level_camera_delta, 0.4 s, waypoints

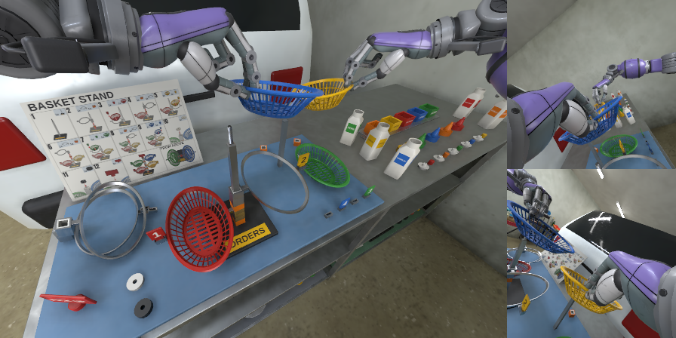R 224 159 450, -46 88 14, -78 -47 41, 0, tips 14 41 123, 21 53 125, 5 53 125, -11 43 55. L -11 107 281, 55 79 25, -60 59 -55, 0, tips 15 -43 122, 23 -55 125, 5 -54 125, -10 -43 55. Base. Head -11 44. Camera 1273, 0 69 72, 100 0 0

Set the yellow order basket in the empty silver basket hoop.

R500500500t507526488i499486494m500487492r500500500 L425495533501505500500t503479490i497515493m499516490r500500500 B500500500
